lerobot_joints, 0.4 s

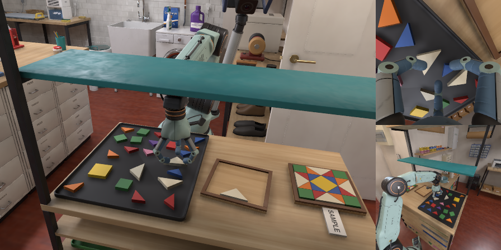R joints 66 18 84 17 72 -21, 267 -453 38, 7 0 -100, 64 -76 5, 48, tips 0 -32 132, 28 16 133, -27 16 132. Torso joints 50. Base. Camera 776 -973 547, -59 66 -47, 73 69 4
{"j1.pos": 66.2, "j2.pos": 17.5, "j3.pos": 83.8, "j4.pos": 17.2, "j5.pos": 72.1, "j6.pos": -20.8, "grip.pos": 34, "thumb_x.pos": 0.0, "thumb_y.pos": -32.2, "thumb_z.pos": 132.1, "index_x.pos": 27.9, "index_y.pos": 15.8, "index_z.pos": 132.9, "middle_x.pos": -27.1, "middle_y.pos": 15.7, "middle_z.pos": 132.3, "t1.pos": 50.5, "forward.pos": 0.0, "left.pos": 0.0, "turn_left.pos": 0.0}

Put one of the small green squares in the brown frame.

{"j1.pos": 79.8, "j2.pos": 14.4, "j3.pos": 90.2, "j4.pos": 16.1, "j5.pos": 73.1, "j6.pos": -8.3, "grip.pos": 34, "thumb_x.pos": 0.0, "thumb_y.pos": -32.1, "thumb_z.pos": 132.1, "index_x.pos": 28.7, "index_y.pos": 15.3, "index_z.pos": 132.9, "middle_x.pos": -27.2, "middle_y.pos": 15.8, "middle_z.pos": 132.2, "t1.pos": 50.5, "forward.pos": 0.0, "left.pos": 0.2, "turn_left.pos": 0.0}
